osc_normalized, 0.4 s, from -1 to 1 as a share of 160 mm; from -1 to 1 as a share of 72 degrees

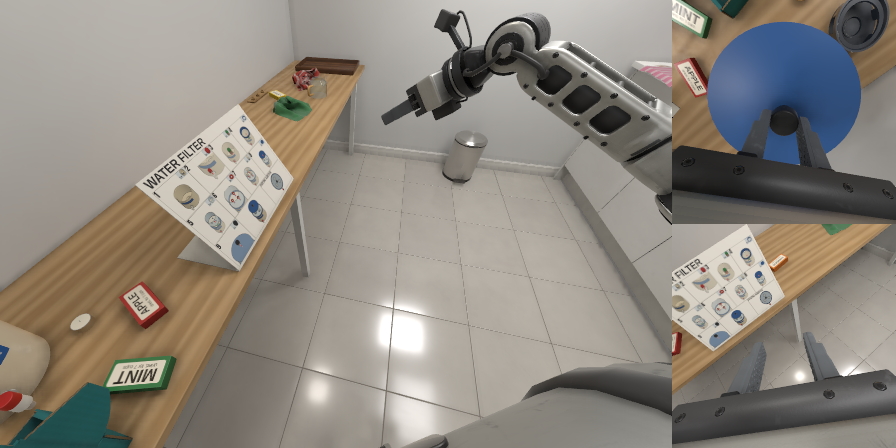R 567 -286 364, 66 38 -65, 50 -87 0, 47. L 414 603 302, 0 0 -100, -9 100 0, 32. Base. Camera 117 -23 576, 66 -20 -73, -29 -96 0

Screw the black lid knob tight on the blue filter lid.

[0.000, 0.000, 0.000, 0.000, 0.000, 0.000, 0.15, 0.001, 0.000, -0.019, 0.003, 0.006, -0.157, 1.00, 0.000, 0.000, 0.000]
